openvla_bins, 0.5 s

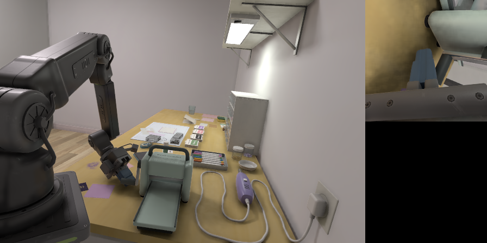R -179 197 682, 65 72 -23, 59 -67 -45, 0. Camera 386, 10 -97 -23

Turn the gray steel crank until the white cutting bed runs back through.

112 109 56 128 128 128 0
